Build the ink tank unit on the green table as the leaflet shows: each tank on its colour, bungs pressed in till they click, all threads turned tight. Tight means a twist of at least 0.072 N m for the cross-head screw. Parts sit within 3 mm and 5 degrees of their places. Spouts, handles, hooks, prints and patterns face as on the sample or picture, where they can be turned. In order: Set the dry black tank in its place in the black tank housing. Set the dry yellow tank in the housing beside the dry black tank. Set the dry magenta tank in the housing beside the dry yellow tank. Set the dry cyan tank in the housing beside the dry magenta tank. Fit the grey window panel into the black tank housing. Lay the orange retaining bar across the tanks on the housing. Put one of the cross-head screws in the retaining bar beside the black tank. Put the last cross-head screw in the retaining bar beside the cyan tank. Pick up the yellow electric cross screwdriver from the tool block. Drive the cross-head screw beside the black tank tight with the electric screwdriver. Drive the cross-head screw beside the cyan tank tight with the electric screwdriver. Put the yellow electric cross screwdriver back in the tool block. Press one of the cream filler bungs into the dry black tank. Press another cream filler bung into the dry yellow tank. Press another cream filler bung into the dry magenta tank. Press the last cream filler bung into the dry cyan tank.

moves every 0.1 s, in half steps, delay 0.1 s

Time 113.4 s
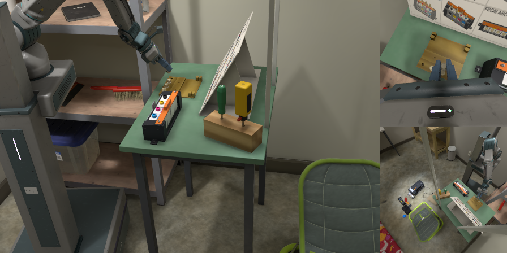C533 R468687646560580511520499402012e411566600

R494476393500514500500
R494480393500514500500
R496486393500514500500e458484447
R495492395500514500500e462492444
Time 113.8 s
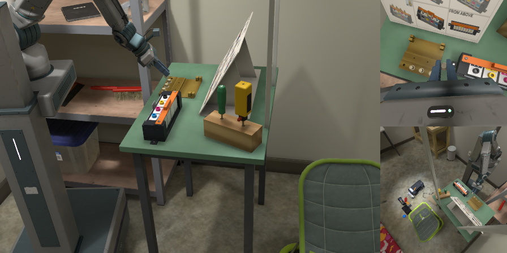C533 R467683624561579506510500400012e402561590

R495504401500512500500e470504442
R497514413500510498500
R498524441
R500526468498504500500
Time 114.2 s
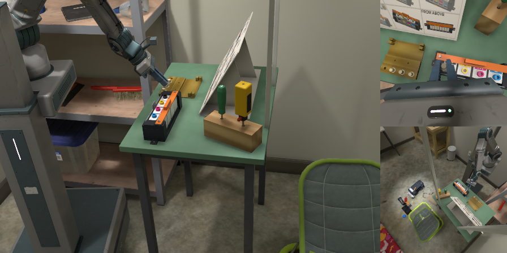C533 R467686609561579503504500400012e397563579

R499518490
R500508498
hold
hold
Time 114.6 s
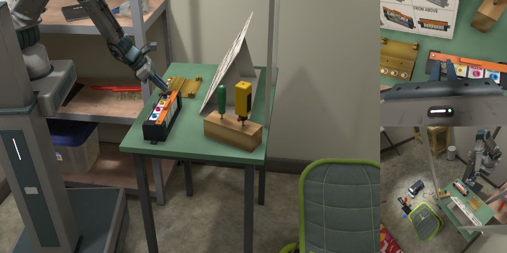C533 R466688608561579501503499400012e399565578

R500504502
R500506502502500500500
R500508502
R500508500
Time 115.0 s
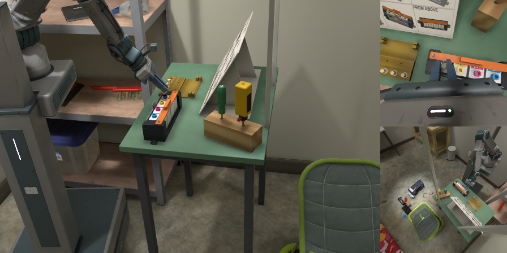C533 R466690608561579502503500400012e399566577

R500508500
R500508500500502500500
R500506500500508500500
R500508500500514500500
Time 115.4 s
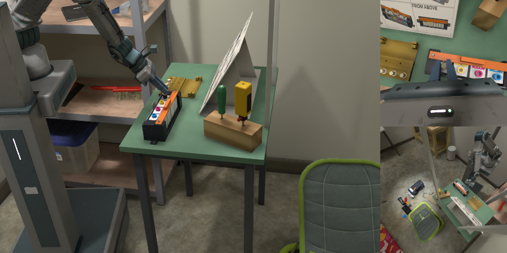C533 R467691608561579500500500400012e401567577

R500510498500520502500
R500512498500526502500e522508521
R500516498500528502500e524512521
R500518498502528502500e524514519
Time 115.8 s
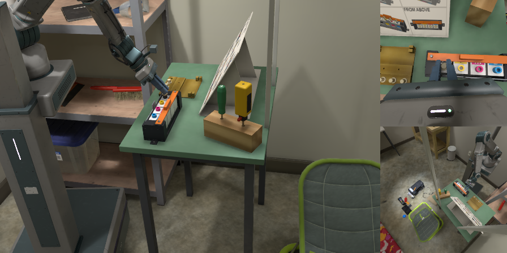C533 R467691608561579489483499401012e404568582

R502518496502522502500e521514514
R502518498502516504500e517512508
R502518498e512512501
Re508512499
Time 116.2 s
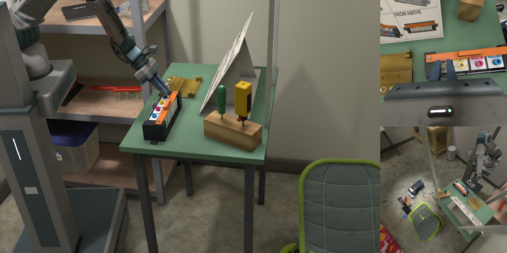C533 R467692608559579484474499403012e406568584

hold
hold
R502520498500506502500
R502524496500512502500
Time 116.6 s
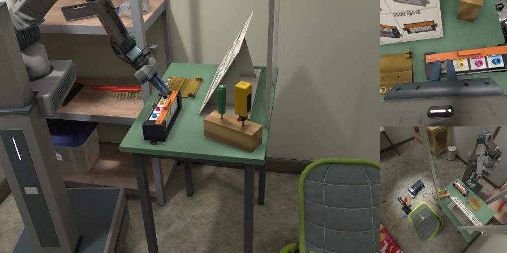C533 R467692607559579482472499404013e406568585

R502526496502516504500
R502522496502514504500
R502522496502510504500
R502520496502506502500
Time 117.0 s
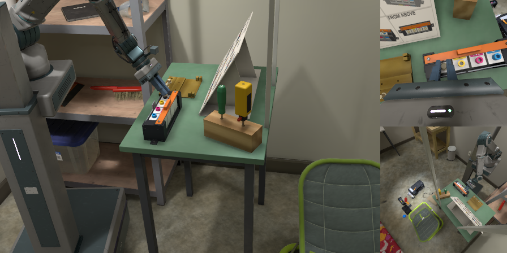C533 R467693607557579478465499406012e408569587

R502514498
R500506498
R500498498500500500500
R498492500
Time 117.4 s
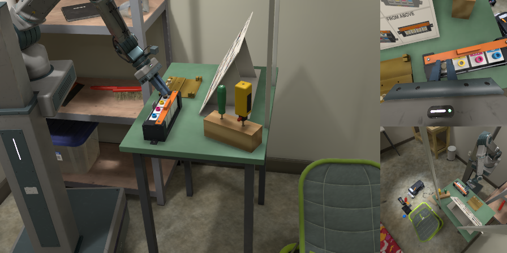C533 R467693607557579478464500407012e407568587

hold
R498492500
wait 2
R498494500
R498496500498502498513
hold
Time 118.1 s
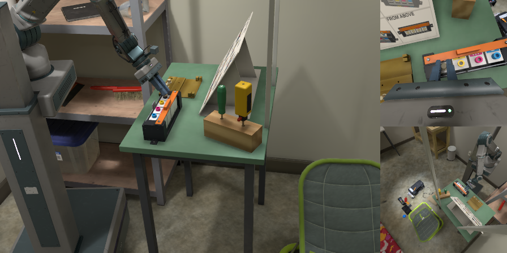C533 R467692607557579477464500407024e407568587

R498498502500500500500
hold
hold
hold
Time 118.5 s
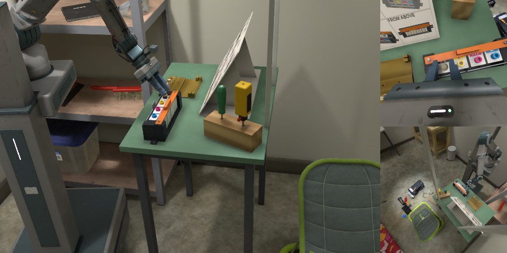C533 R467692607557579477464500407025e407568588

R498486500e490490499
R500470504e479476506
R500458520500494502500
R501458546500486502500
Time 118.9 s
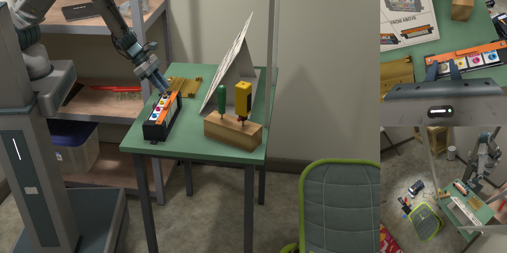C533 R466687608557579478465499406025e404564589

R503474579502476504500
R503496601502468504500e512496534
R502512611502464504500e527514527
R502520607500462504503e534524522
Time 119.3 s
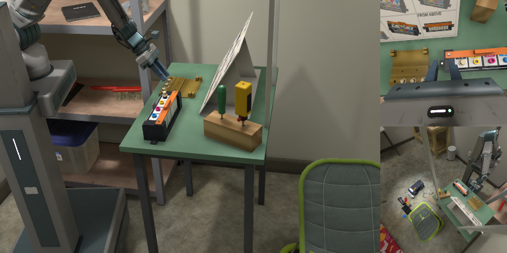C533 R467685630558581492488499401025e405561597

R501524605500462502500e536530520
R501530601502462500500
R501536601502462498500
R501540601502462496500e548552519
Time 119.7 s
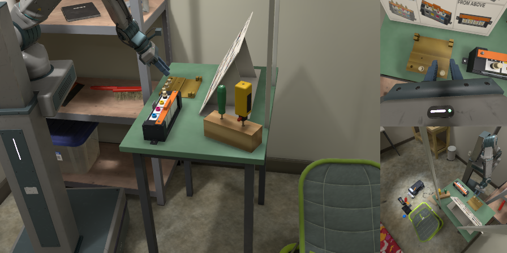C533 R467691650558581508515500401028e413568601

R502546595500466496500e550560518
R501550579500472496500
R500544552500480496500
R499536528502488496500
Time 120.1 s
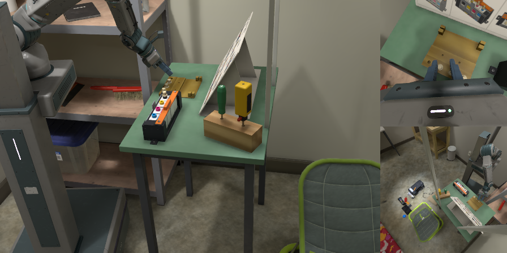C533 R467701665557580519532499405028e422580605

R499520510
hold
hold
hold
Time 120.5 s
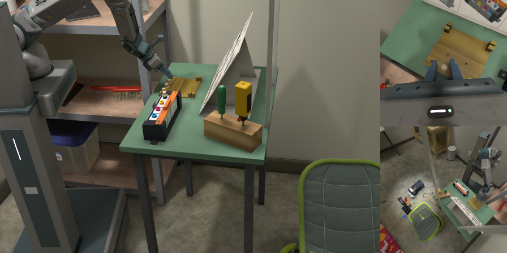C533 R467703665558579520533500406028e424583605

hold
R500512500
R500522502
R500530500
R500528500
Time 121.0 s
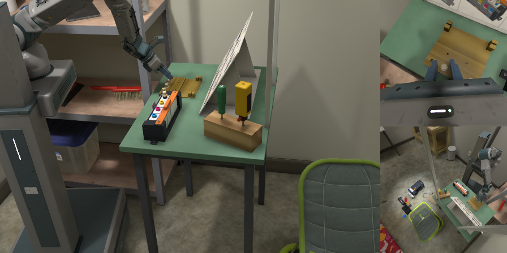C533 R467705666558579520533500406028e425587605

Re509520495
R500506500
hold
R500500500500500500479
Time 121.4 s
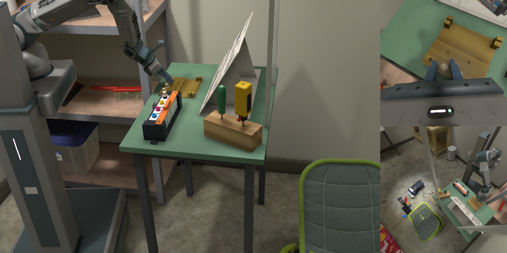C533 R467708665558579520533500406028e427589604

hold
hold
hold
hold
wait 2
